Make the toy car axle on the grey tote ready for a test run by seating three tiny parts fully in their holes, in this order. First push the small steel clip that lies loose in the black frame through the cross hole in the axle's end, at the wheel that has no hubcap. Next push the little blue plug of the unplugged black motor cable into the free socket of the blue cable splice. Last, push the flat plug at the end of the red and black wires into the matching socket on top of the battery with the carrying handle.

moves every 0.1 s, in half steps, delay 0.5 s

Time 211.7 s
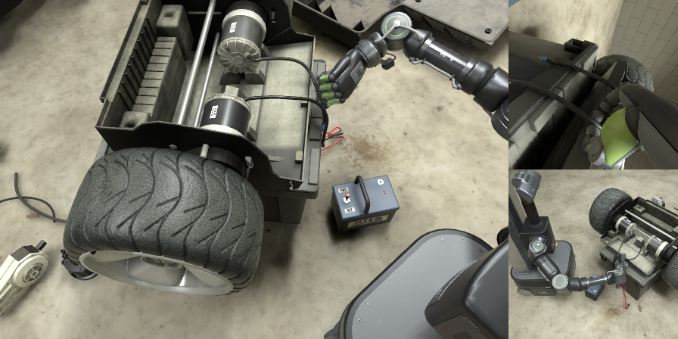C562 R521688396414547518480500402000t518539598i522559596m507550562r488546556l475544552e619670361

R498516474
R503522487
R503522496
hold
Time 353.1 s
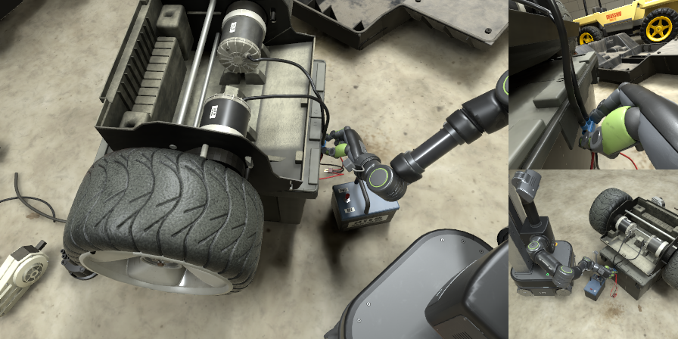C562 R529724383424557530531492595009t516531614i521562612m507551561r488548555l474545551e615657363

R510512502
R517506498
R521500496
R520492495502498499500
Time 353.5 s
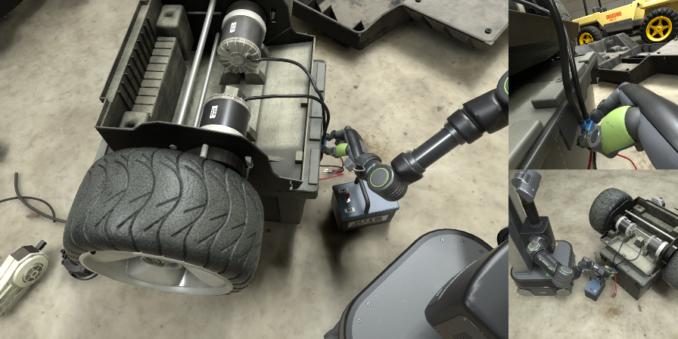C562 R529724383424557530531492595009t517531614i521562612m507551561r488548555l474545551e615657363

R512482492502494499500
R504476489500490500500e533494494
R501474488500488500500
R499472489500488500500
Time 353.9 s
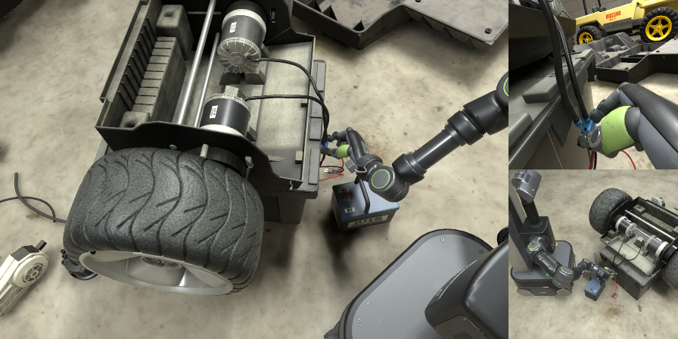C562 R531726383424557530531492595009t517532614i521562612m507551561r488548555l474545551e615658363

R499470489500490500500
R496472488501490502500
R496476493
R496480496
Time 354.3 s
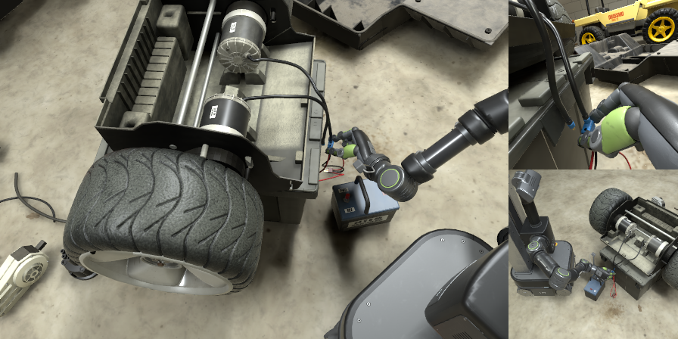C562 R533723381422557526527492596009t516532614i521562612m507551561r488548555l474545551e622656362

hold
hold
hold
hold
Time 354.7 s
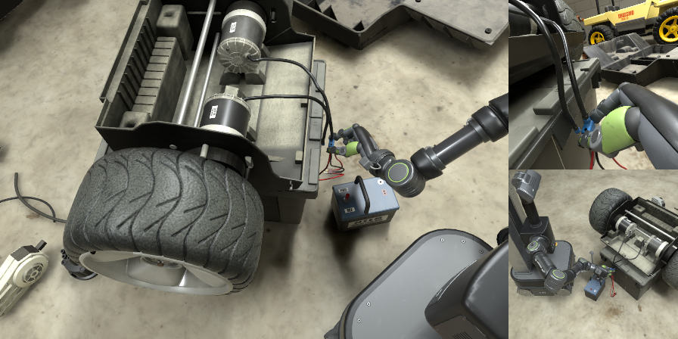C562 R533717379420557521520492598009t516532614i521562612m507551561r488548555l474545551e627654361

hold
hold
Rt504526490
hold
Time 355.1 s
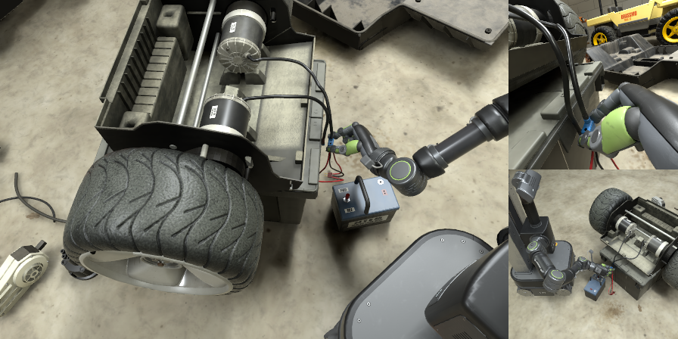C562 R532716379420557521519492598009t516532614i521562612m507551561r488548555l474545551e627654361

hold
hold
hold
R497496499
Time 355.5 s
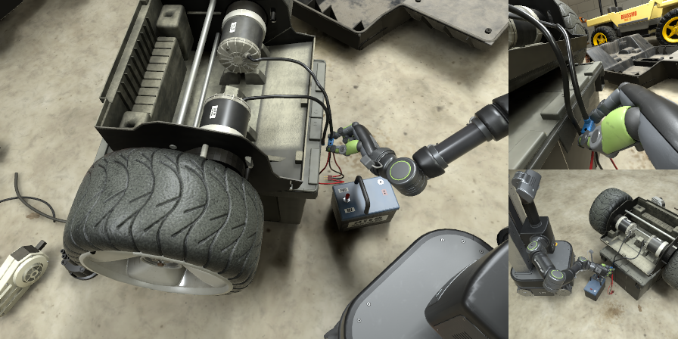C562 R532716379420557521519492598009t516532614i521562612m507551561r488548555l474545551e627654361

R496494500
R493494499
R493496499
R496498500
